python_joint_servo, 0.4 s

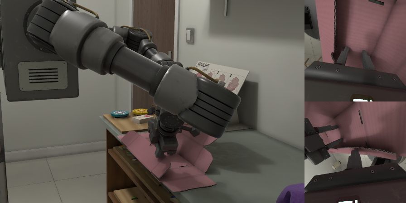R joints 59 44 -85 122 -50 -18 158, 396 -106 855, 7 58 -81, -9 -81 -59, 0. L joints 82 -4 -111 84 -69 -6 86, 462 -8 815, 0 0 -100, 100 -3 0, 39. Torso joints 764. Camera -58 -1097 1264, 39 90 -22, 92 -39 2
right.servo_j([1.029, 0.764, -1.478, 2.130, -0.872, -0.317, 2.757])
right.gripper.move(0.000)
left.servo_j([1.429, -0.062, -1.934, 1.466, -1.203, -0.106, 1.503])
left.gripper.move(0.039)
torso.move(0.764)

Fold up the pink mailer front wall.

right.servo_j([0.995, 0.795, -1.465, 2.147, -0.822, -0.310, 2.723])
left.servo_j([1.420, -0.064, -1.941, 1.460, -1.197, -0.111, 1.497])
left.gripper.move(0.040)
